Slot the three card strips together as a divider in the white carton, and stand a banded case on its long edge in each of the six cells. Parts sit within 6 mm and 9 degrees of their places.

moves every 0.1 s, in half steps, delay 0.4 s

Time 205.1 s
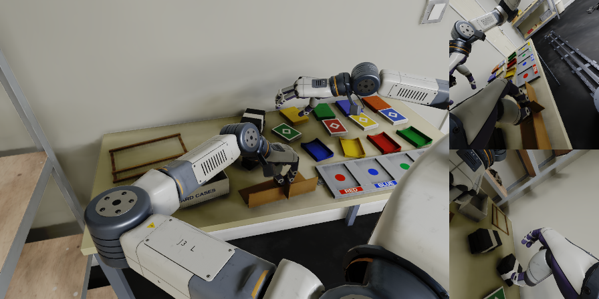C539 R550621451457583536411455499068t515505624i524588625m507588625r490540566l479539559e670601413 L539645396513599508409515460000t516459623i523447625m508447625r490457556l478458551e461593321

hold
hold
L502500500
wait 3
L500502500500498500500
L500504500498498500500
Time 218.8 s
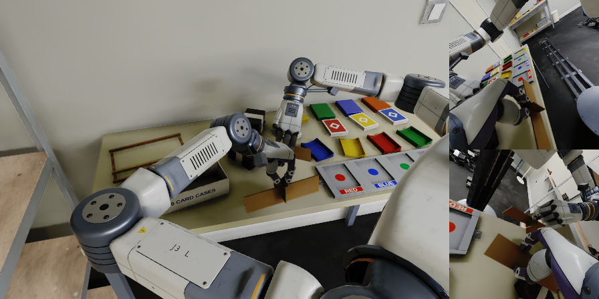C539 R545639428486599502469498405039t515519624i524572625m506575625r490542556l478541551e633600431 L535638391516598493409512460000t514460624i524449625m508447625r490457556l478458551e460590320

R539428498491520525500 L498500549491494496500
R545426479491500527500 L499504545491494496500
R546434464491480527500 L499504545493494496500
R537446457491468523500 L500510539493494496500
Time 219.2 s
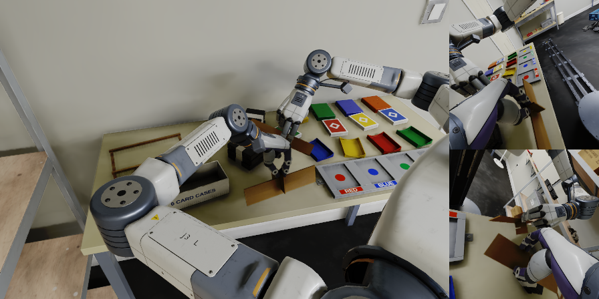C539 R548631433478597504447491415039t515519624i524572625m506575625r490542556l478541551e644597429 L535638400519597488411512455000t514460624i524449625m508447625r490457556l478458551e464590327

R531456455493462517500 L497516534494494499500t505474487m497516490
R528462455495460515500 L500524522494496499500
R526466454495460513500 L499526514t505474488m498515491
R526470454497460514500 L499526506m500512493
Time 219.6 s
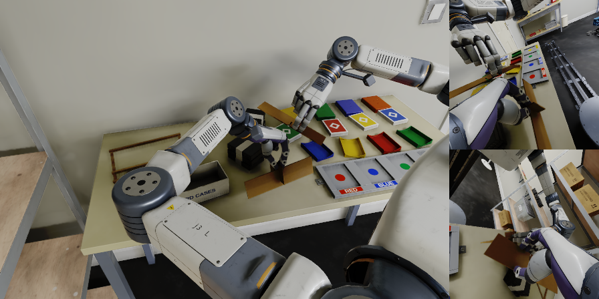C539 R556618427462592496456478413039t515519624i524572625m506575625r490542556l478541551e656594424 L535639408522596483413511451000t514460624i524449625m508447625r490457556l478458551e470592333

R523472456498460512500 L499522504
R523472458498462512500 L500520500m502510494
R520474463496466509500 L500516500
R516480471496474507500 L500512500m501512493
